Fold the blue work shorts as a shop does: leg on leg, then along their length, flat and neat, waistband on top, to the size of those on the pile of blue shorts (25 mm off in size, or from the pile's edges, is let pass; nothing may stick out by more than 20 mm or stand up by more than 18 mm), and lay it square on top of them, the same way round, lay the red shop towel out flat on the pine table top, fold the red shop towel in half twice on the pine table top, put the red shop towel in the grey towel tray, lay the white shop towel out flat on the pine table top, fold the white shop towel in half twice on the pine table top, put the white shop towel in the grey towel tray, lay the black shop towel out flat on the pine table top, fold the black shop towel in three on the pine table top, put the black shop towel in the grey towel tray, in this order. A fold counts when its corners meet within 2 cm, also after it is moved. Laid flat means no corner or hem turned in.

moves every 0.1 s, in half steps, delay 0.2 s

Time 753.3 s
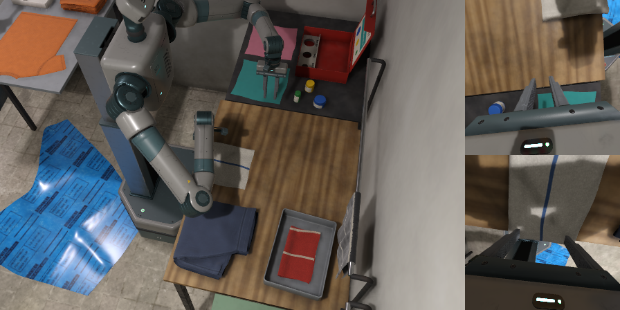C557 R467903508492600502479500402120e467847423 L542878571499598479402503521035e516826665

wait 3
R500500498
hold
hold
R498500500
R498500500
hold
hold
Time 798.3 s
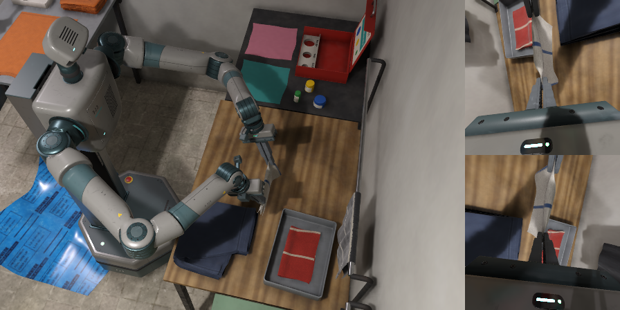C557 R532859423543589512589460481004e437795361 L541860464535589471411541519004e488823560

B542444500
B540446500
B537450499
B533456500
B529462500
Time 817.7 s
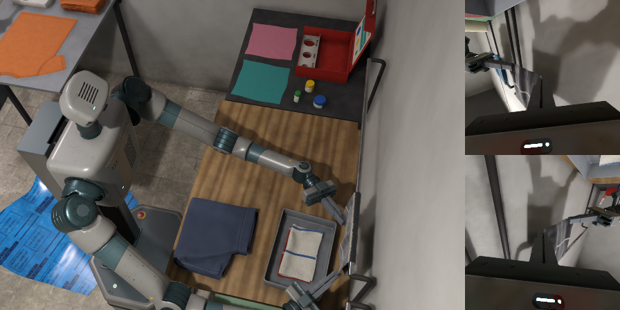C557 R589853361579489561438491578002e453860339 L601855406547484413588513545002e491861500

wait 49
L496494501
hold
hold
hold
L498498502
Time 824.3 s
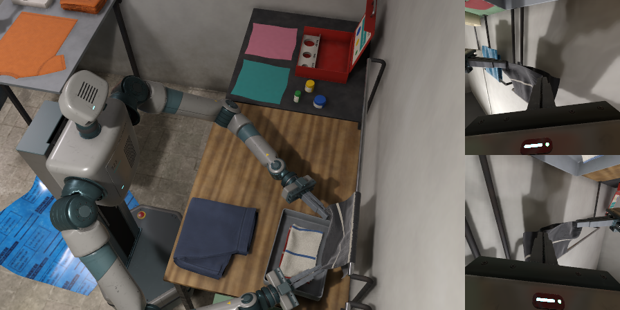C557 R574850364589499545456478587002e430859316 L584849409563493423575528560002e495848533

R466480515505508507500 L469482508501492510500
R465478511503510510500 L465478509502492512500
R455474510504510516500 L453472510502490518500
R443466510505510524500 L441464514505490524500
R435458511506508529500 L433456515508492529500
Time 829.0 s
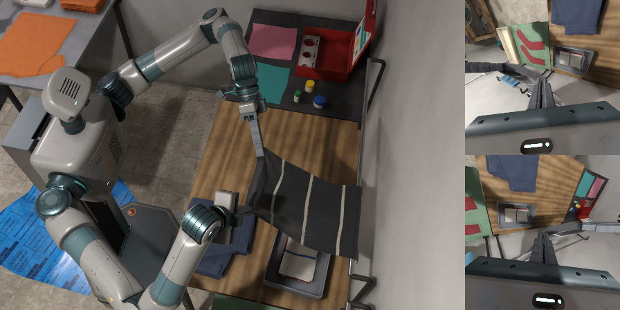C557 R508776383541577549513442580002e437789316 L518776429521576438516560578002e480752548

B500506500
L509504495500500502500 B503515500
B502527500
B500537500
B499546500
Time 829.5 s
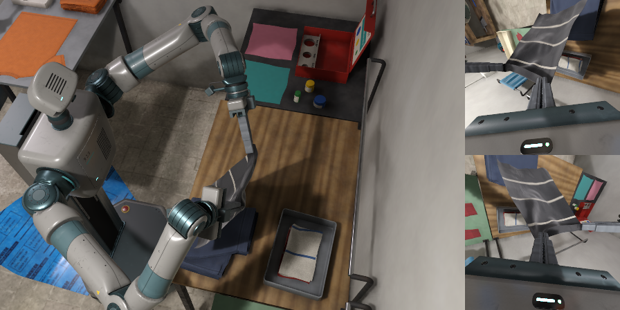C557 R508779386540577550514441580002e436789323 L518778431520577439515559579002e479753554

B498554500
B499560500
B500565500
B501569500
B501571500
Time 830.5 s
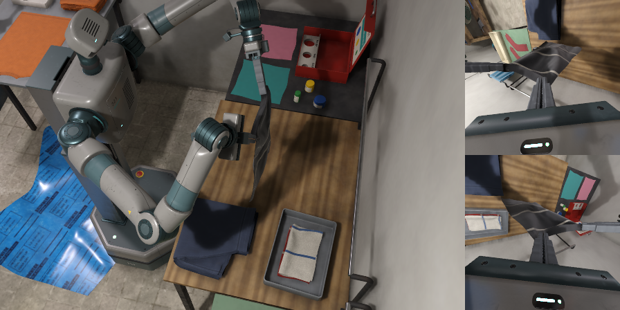C557 R520777450540577549513442580002e450789386 L530777496520576438516560578002e492752617

B500552500
L495498495 B500545500
B500536500
B500526500
B500515500
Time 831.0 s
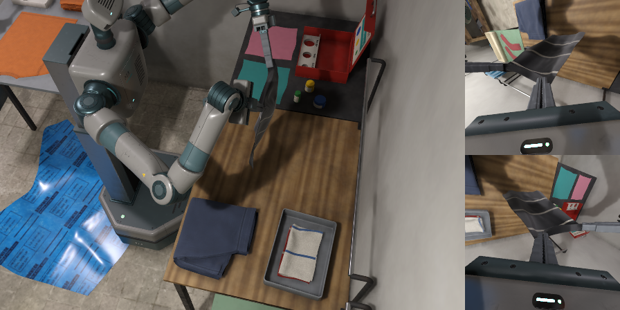C557 R526777477540577549513442580002e455789411 L536777523520576438516560578002e498752643

hold
R495500493502500500500
hold
R498498500
hold
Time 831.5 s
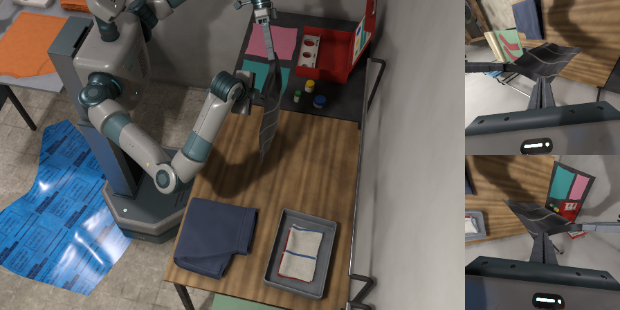C557 R527777482540577549513442580002e456789415 L537777527520576438516560579002e499752646

hold
hold
hold
R496498499
hold
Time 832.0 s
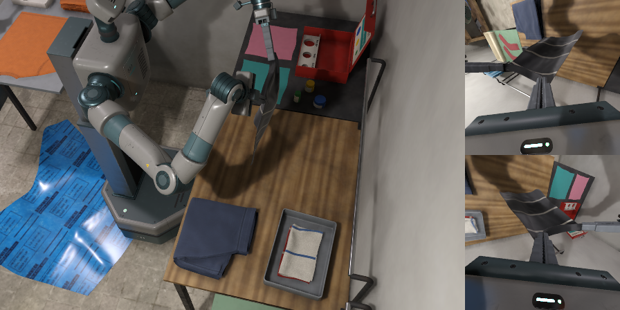C557 R527777482540577549513442580002e456789415 L537777528520576438516560578002e499752646

hold
hold
hold
hold
hold
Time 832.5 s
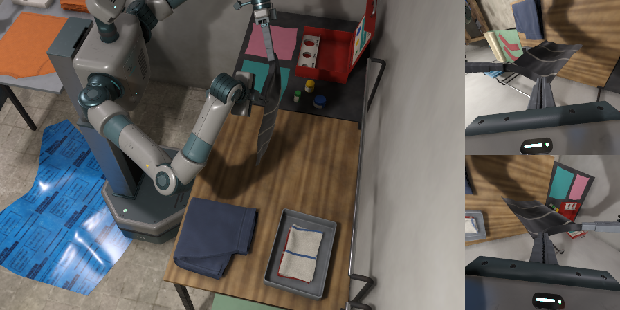C557 R527777482540577549513442580002e456789415 L537777527520576438516560579002e499752646

hold
hold
hold
hold
hold
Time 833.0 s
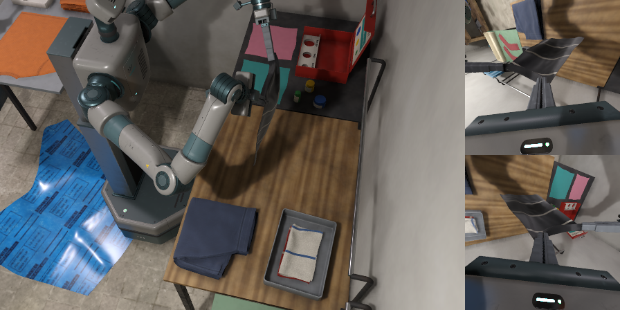C557 R527777482540577549513442580002e456789415 L537777527520576438516560579002e499752646

hold
hold
hold
hold
hold
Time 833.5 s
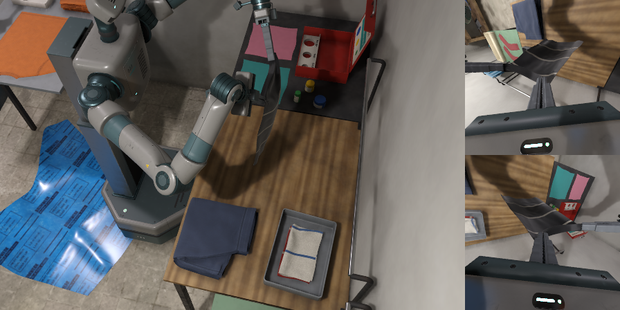C557 R527777482540577549513442580002e456789415 L537777527520576438516560579002e499752646

hold
hold
hold
hold
hold
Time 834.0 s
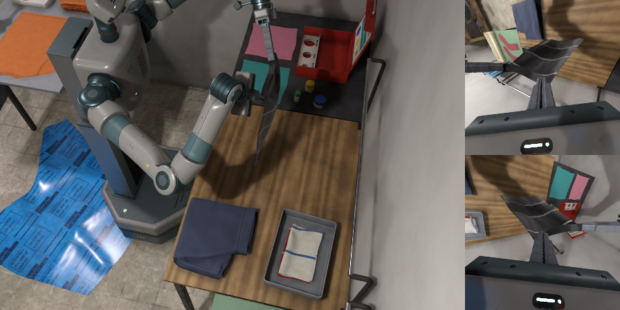C557 R527777482540577549513442580002e456789415 L537777527520576438516560579002e499752646

hold
hold
hold
hold
hold
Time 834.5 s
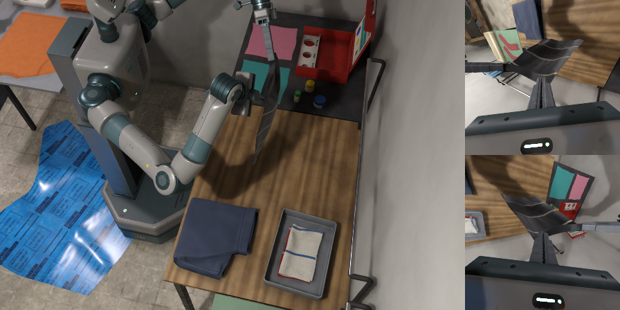C557 R527777482540577549513442580002e456789415 L537777527520576438516560579002e499752646

hold
hold
R511502505 L511502505
R525506507500500498500 L523506507500500498500
R544512512499500496500 L544512512499500496500
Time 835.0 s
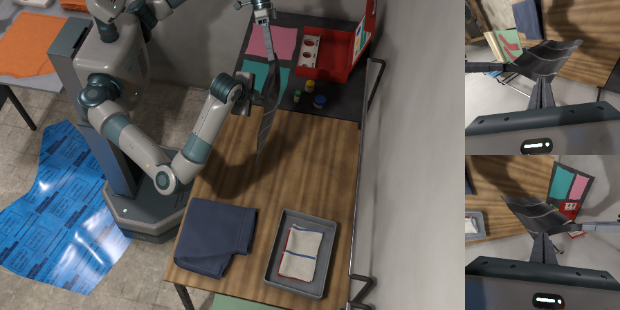C557 R527777482540577549513442580002e456789415 L537777527520576438516560579002e499753646

R558516514499500494500 L558516514499500494500
R565518516499500494500 L567520517
R567520515497500494500 L567522517497500494500e511524494
R567522515497502494500 L567522515497500494500e511522492
R566524513499502492500 L567524515499498492500e511524492
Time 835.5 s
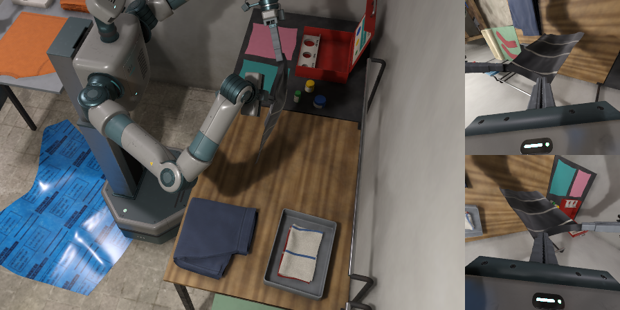C557 R537780484542576549512442580002e460790420 L547780530522575438517560578002e501757646

R566526513 L566526513499498494500e515530488
R566528511499500492500 L566526513499498494500e514528486
R566528511 L566530511499500494500
R566528509499500494500 L566530511499500494500
R564530510499502494500 L564532510499500494500
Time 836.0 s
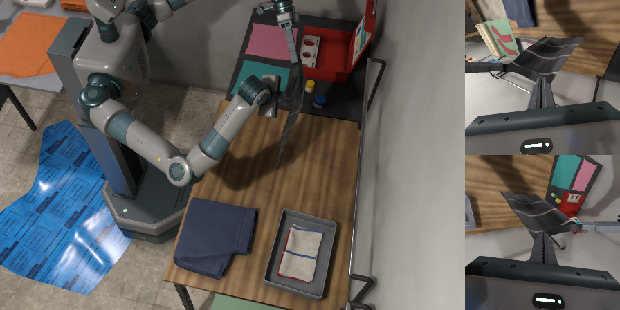C557 R552786487545575549509442581002e466792426 L562786532525574437519560578002e503762644

R564532508 L562532510
R562534508 L562534508499498496500
R562534508499500496500 L562536508
R560538508 L561538506499498496500
R559540506497500496500 L559540506499500496500e514528470
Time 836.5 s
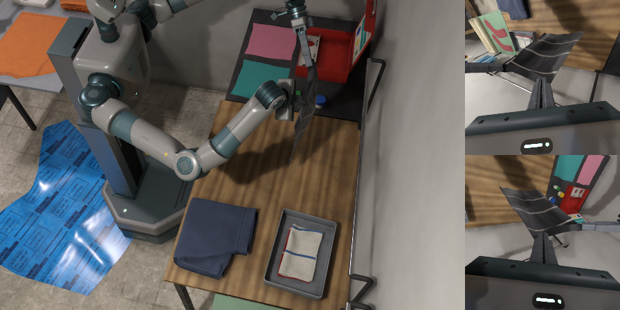C557 R566793488547574548508442581002e470794432 L576793534527573437521560578002e506768640

R557540504 L557540504
R555540505499502496500 L555540505499500496500
R545534502 L545534504
R533528502 L535528503
R518514500500500498500
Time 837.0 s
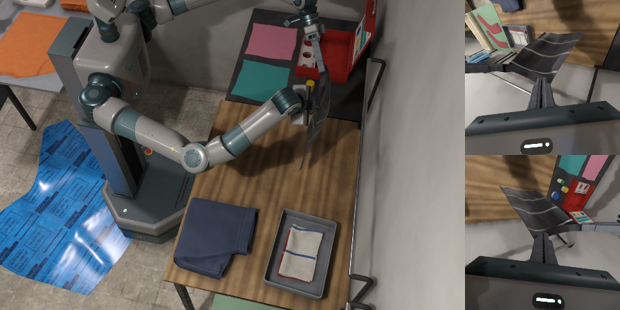C557 R578801490548573548507442581002e474795439 L588801535528572436522559577002e509774635

R506506501
hold
hold
L498498500
hold
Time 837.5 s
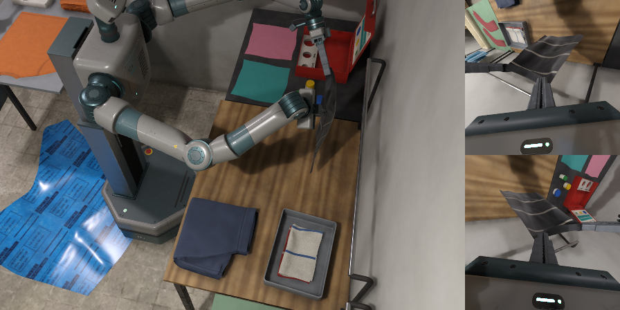C557 R582804490549573548507442582002e475795441 L592804536529572437523559577002e509775634

hold
hold
R490508501 L490510501
R482522502500500502500 L482522502500500502500
R471538506501500504500 L471540506501500504500
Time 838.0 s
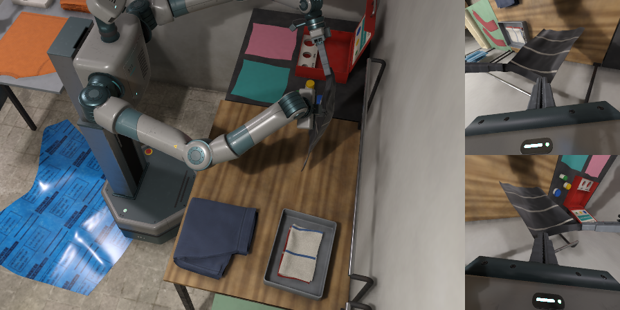C557 R582805490549573548507442582002e475796441 L592805536529572437522559577002e509775634

R459548510501500506500 L459548508501500506500
R451552511501500506500 L451552511501500506500e494524533
R445554509503500508500 L445552511501500508500e492518533
R441550512503500508500 L441550512501500508500
R439548512503500510500 L439548512501500510500
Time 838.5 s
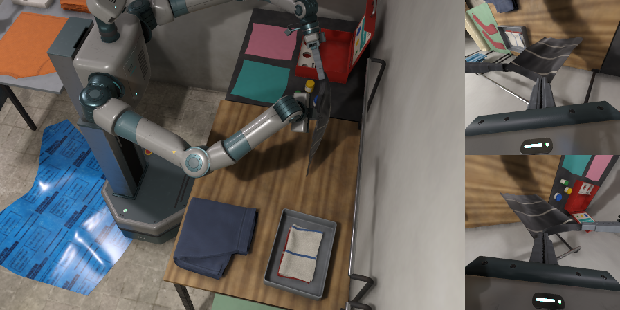C557 R576813491547574548509443581002e471804435 L586813537527573437521560578002e508779641

R437546514 L437546513501500510500
R435544513501498508500 L437546514
R435544513501498508500 L435544515501502508500
R435544513501500510500e474546483 L435544513501502508500
R437544514503500508500e476544485 L435544513503500508500
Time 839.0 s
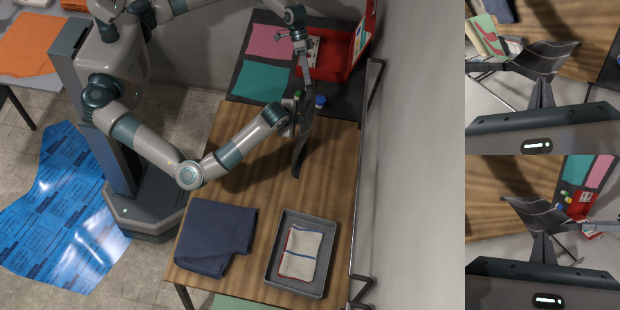C557 R564824494543576549512442581002e465813429 L574824540523575438517560578002e505783649

R437546514503500508500 L437544513503500508500
R437546513503500508500 L437544513501500508500
R437546513503498508500 L439546512501502508500e488518528
R439546512 L439546512e489516524
R439546512503498506500 L439546512501500506500e487516526
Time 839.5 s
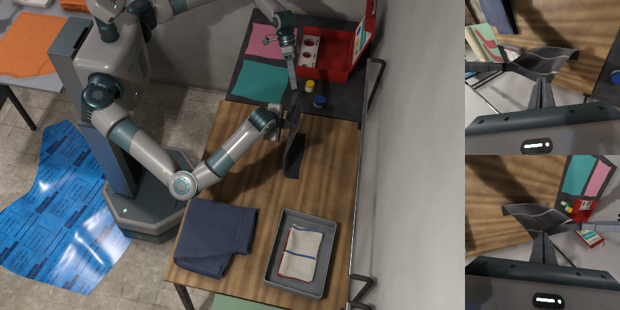C557 R550834497539577550515441579002e459822424 L560834543518577438514560579002e502787657

R439548512501500506500 L439548512501500506500e489520522
R439546512503500508500 L439546512501500508500e489520522
R439548514 L439548512e487520524
R439548512503500506500 L439548512499500506500e489524522
R439548512503500506500 L439548512499502506500e487522522
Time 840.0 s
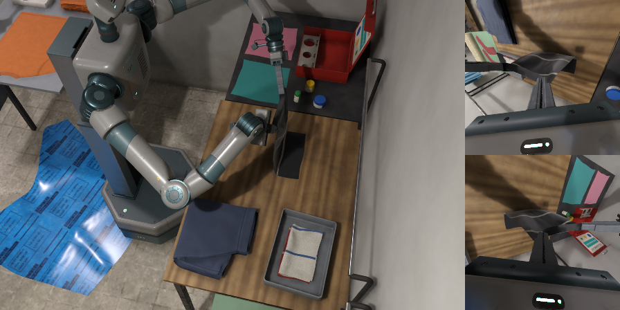C557 R539843499536578551517441579002e452829420 L549843545515578439512560579002e499790663

R441548512503498506500 L439546512499502506500
R441548512501498506500 L441546514501502506500
R441548512501498506500 L439550512501500506500
R441548512503500506500 L441548512501500506500
R441548512 L441548512
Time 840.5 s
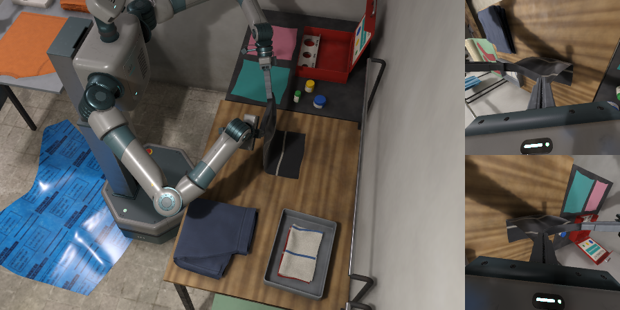C557 R527854502533579552519440578002e444836417 L537854548512578439510561579002e496794668

R441548512503500504500 L441548512501500504500
R441548514 L441548512
R443548512502500502500 L443550512498500502500
R443550512503500504500 L443550512498500502500
R443550512 L443550512499500504500
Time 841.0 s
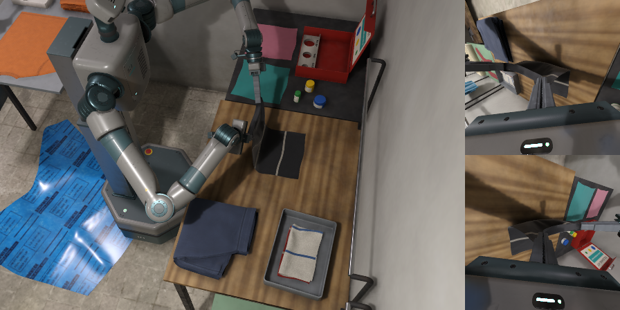C557 R515864504531579553520440577002e436843415 L525864550510578439508561579002e492799672

R443548512502498502500 L443548512
R443550512502498502500 L443550512e486524516
R443550512 L443550512498500502500e484526516
R443550512503500504500 L443550512e484528514
R443550512 L443550514499500504500
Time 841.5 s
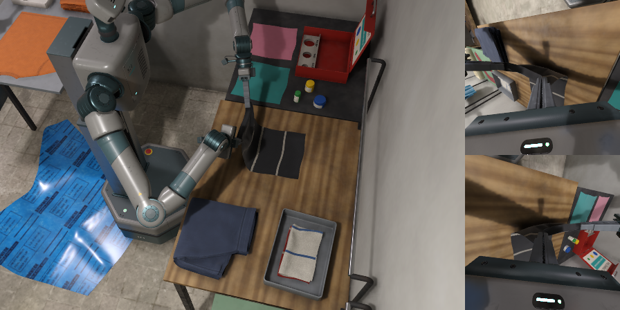C557 R504875507529578555521439576002e426849413 L514875553508578438507562578002e489805676

R445550511504500501500 L443552512499502504500
R445552511504500501500 L445552511
R445552511504500501500 L445552511496500503500
R445552511504500501500 L447550511496500501500
R445550511506500499500 L445552513494500503500
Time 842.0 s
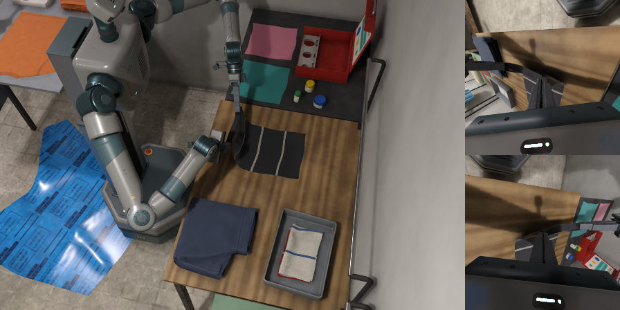C557 R493886509528578556522438575002e416854411 L503886555506577437506563578002e485812679

R445552511506500499500 L445552511
R445552509506500499500 L445552511494500503500
R445552509506498501500 L445552511494500501500
R445550509506498501500 L445550513494500503500
R447548511506500501500 L445548513494500503500
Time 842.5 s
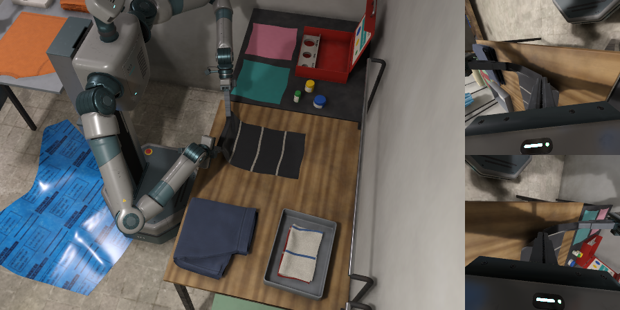C557 R482896511528575559522435572002e403859411 L492897557505575434505566575002e479820682

R453540508506500501500 L453538512494500503500
R462528505 L463528509
R476514503504500499500 L478516505
R488506502
L496502501
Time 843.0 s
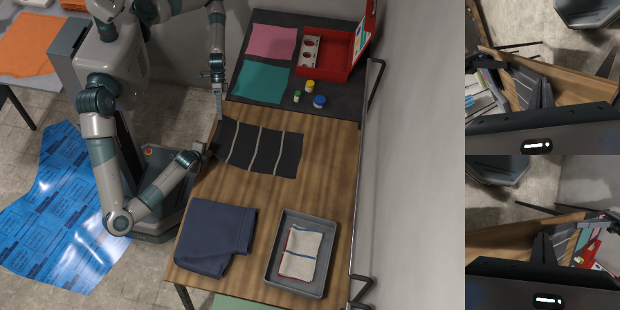C557 R472905513527573563522432570002e394861410 L483905560504573431504569573002e473826685

hold
hold
hold
R498496500500500500507 L498496500498500500507
R498496500500500500514 L498494500498500500514
R498494500
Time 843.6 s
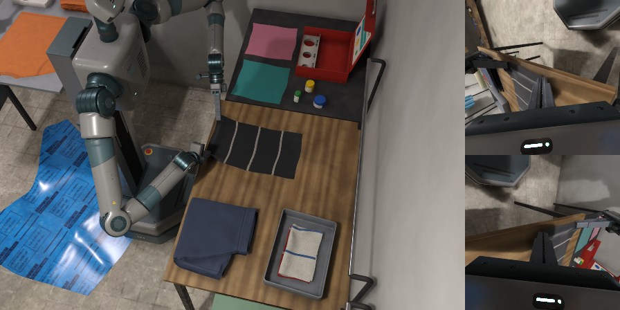C557 R472906513527573563522431569007e393861410 L482906560504572431504569573007e473826685

L498494500
hold
R500496500
hold
hold
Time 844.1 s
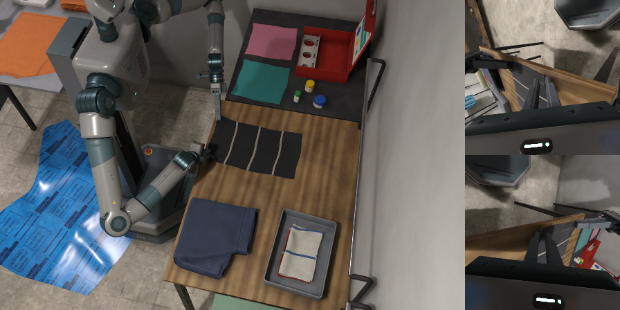C557 R472905513527573563522431569016e394861410 L482905560504572431504569572016e473826686

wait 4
L498498498
hold
hold
R495492495 L499492504
R492486489 L498484512
R489476479 L497474523
R486468474 L496468529
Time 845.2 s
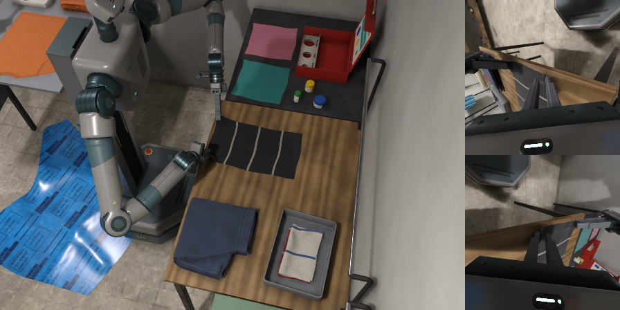C557 R472905513527573563522431569016e393860409 L482905560504572431503569572016e473825686

R484464470 L496464533
R484464470 L496464533
R486468474 L498470529
R491476479 L497476521
L498486512
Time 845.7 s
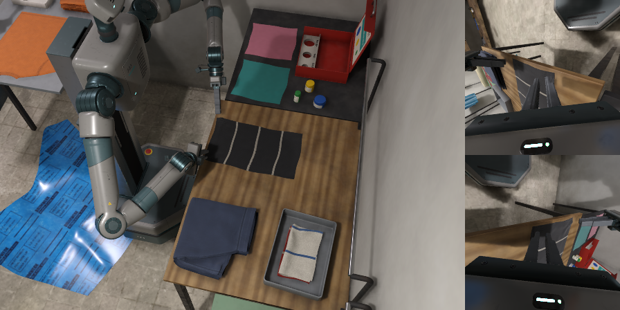C557 R469898507528573563522431569016e390853404 L482898566504572431504569572016e469818692

R495492495
hold
R498498500
Re506496497 L498498500
hold
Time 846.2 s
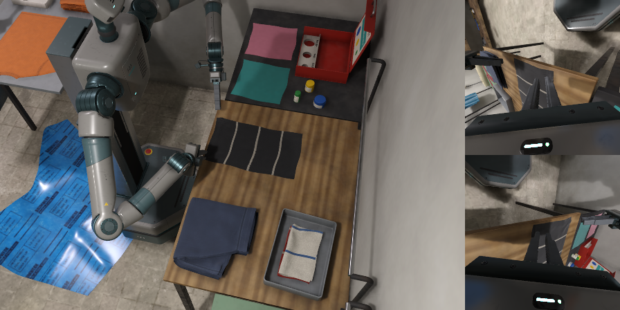C557 R468896505527573563522431569016e390852403 L482896568504572431504569572016e468816693

hold
hold
hold
B496500500
B485501500
B469503500
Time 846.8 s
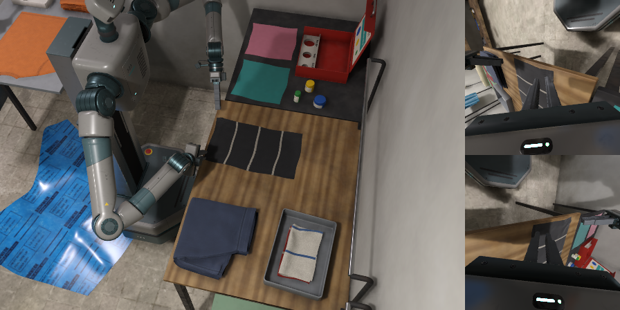C557 R468896505527573563522431569016e390851402 L482896569504572431503569572016e467816693

B454504500
B445505500
B443505501
B448505501
B459504500
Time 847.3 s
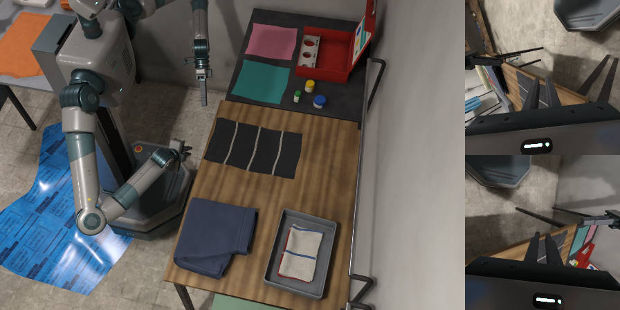C557 R445896512528573563521431570016e368851409 L459896576504572431504569572016e445816700

B474502500
hold
hold
hold
hold
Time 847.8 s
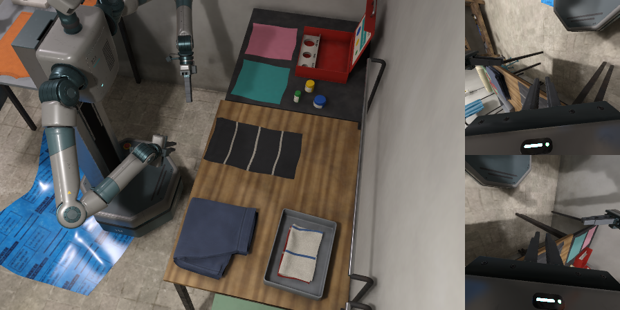C557 R435896516528573563522431569016e357851413 L448896579504572431503569572016e434816704

hold
hold
hold
hold
hold
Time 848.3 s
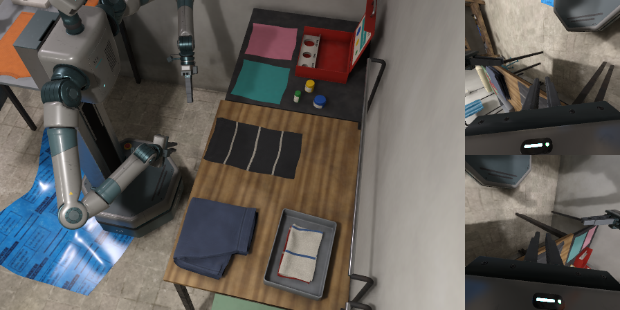C557 R435896516527573563522431570016e357851413 L448896579504572431503569572016e434816704

hold
hold
hold
R498498502
R497496508504498499500
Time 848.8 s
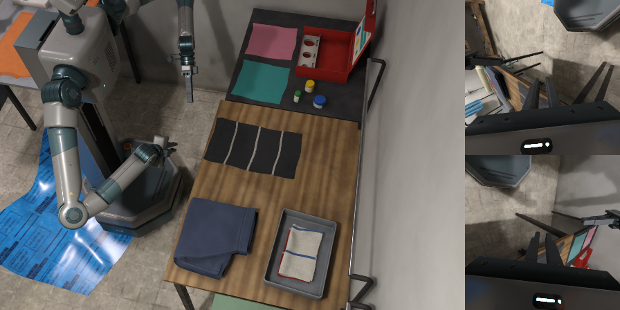C557 R435896516527573563522431569016e357851413 L448896579504572431503569572016e434816704

R496492519508498497500
R494486533514496496500
R494480545519496493500e501510506
R494472559527494492500e501512508
R495464567533494492500e499514510
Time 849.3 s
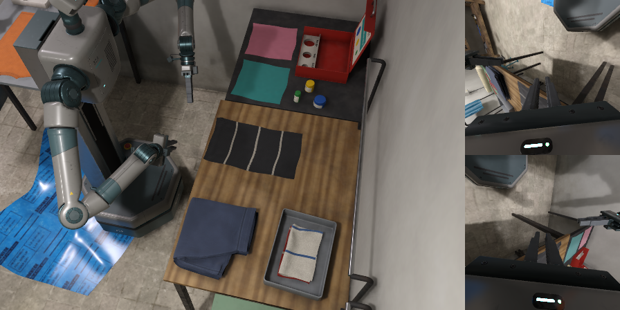C557 R435894520527568568519427565016e357852414 L448896579504572431503569572016e434816704

R496456573539496489500e498518514
R498448577543498486500e496522517
R502440576547502486500e496524517
R510430573548506484500e497528521
R517428564550512483500e495528521
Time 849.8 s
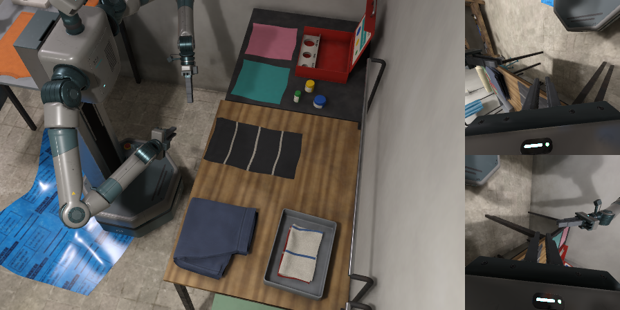C557 R434885535530545584511411544016e356856416 L448896579504572431503569572016e434816704

R525426553550518483500e493530523
R533430538550526485500e491532525
R543434521549534487500e490532528
R551448503545540490500e490532528
R559462488539546493500e488534530
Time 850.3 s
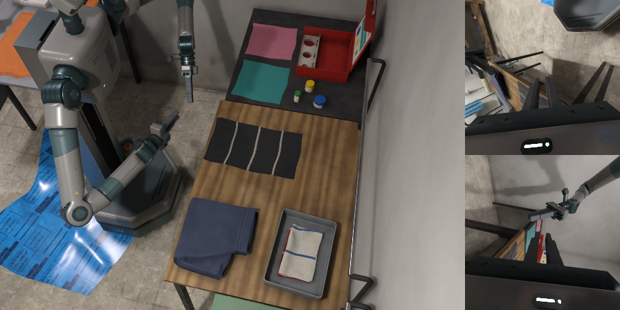C557 R440871546545510589504400509016e355862421 L448896579504572431503569572016e434816704

R563484471532552498500e488534532
R561502460527556503500
R556524448519558508500
R550546439512560513500
R541566432506558517500e486530530
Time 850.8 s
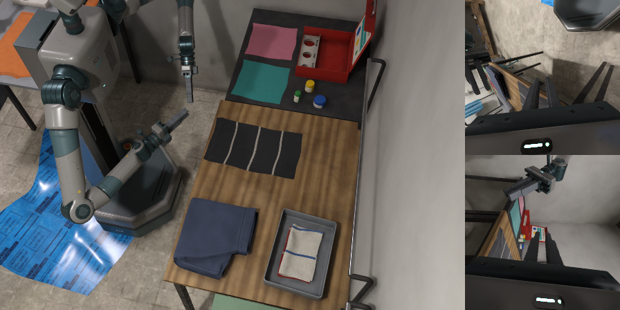C557 R453868540573490567501401485016e353869427 L448896579504572431503569572016e434816704

R529582432501556522500e488528530
R515592431495554527500e490524528
R503600435490550530500e490524528
R492602439486544530500e490522528
R481602446484538530500e489522526
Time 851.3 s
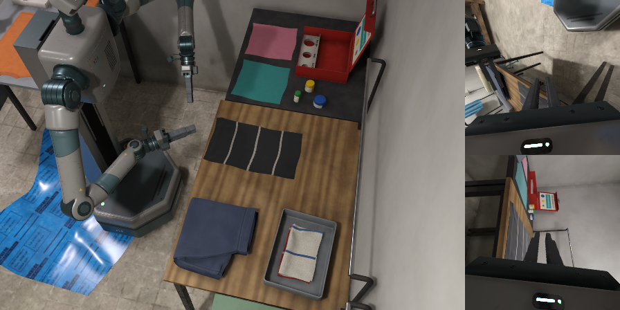C557 R459884527594503534510402482016e349874433 L448896579504572431503569572016e434816704

R473596451484534530500e489518524
R468586458484528528500e493516521
R467576464485524526500e492514519
R468564472487518524500e494512515
R473550477490514519500e496510513
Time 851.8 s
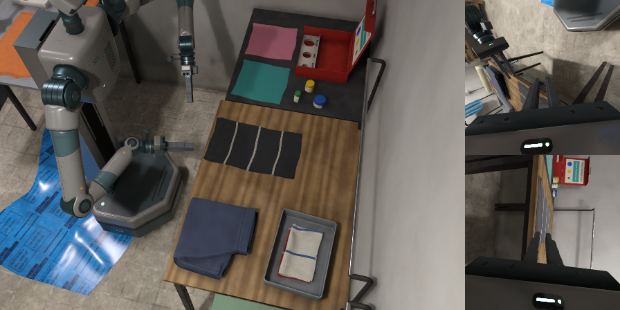C557 R454904517596525510526404490016e347878437 L448896579504572431503569572016e434816704

R480534485492510513500e499506510
R487520490495506509500
hold
hold
hold
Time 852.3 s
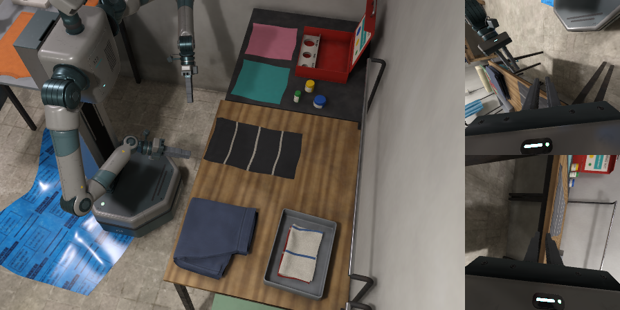C557 R450911514594535501535407492016e346879439 L448896579504572431503569572016e434816704

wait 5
R500498498500500498503 L502500500498494498503
R500498498500500498509 L506502499496488499507
L512504498492478499500
R498500498500500500506 L514506498490472497505
R500500500 L518506498488466498500
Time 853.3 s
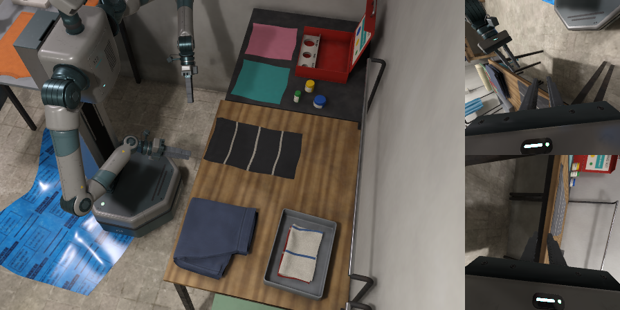C557 R451911514594535501535407492025e346879439 L449896579507571430501570571023e432818704

R500500500500500500506 L518506498485466496504
R502500500500500498500 L518506498485466496500
R502500498500500498506 L518508498485466496505
R502500498 L518508496486464498500
R502500500500502498506 L518510496488464498505
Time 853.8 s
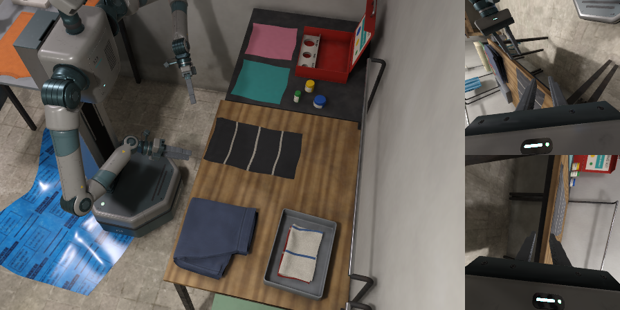C557 R451912514594534501534406493043e346879439 L453898579524564427487576563037e423828707

R502500500 L518510496487464496500
R502500500500500498506 L518510498487464496504
R502500498 L518510498485464496500
R504500497500500500506 L518510496485464496505
L518512496487466496500
